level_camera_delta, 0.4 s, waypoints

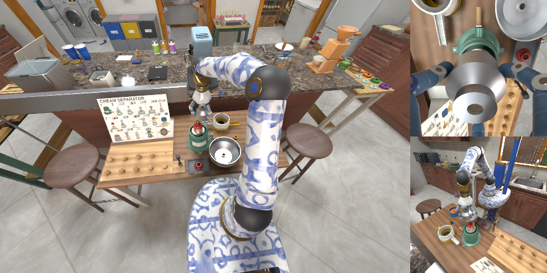R -14 529 545, 0 100 -1, -38 0 -93, 67, tips 0 -46 146, 34 19 146, -35 19 146. Base. Head -6 54. Camera 800, 0 81 59, 100 0 0

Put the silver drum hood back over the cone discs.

R470512493500498500486t500516497i479489493m521488493 B500500500
